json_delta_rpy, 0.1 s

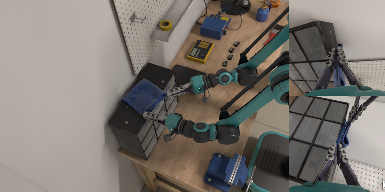R 732 267 302, 78 60 -17, 14 10 99, 3. L 763 431 330, 98 0 -17, 17 0 98, 2. Camera 340 890 1366, 39 -43 -82, -87 -48 -16

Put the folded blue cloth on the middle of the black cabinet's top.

{"right": {"grip": 0.00}, "left": {"position": {"x": -0.7, "y": -0.2, "z": 0.4}, "rotation": {"roll": 0.2, "pitch": 0.1, "yaw": -0.3}, "grip": 0.00}}
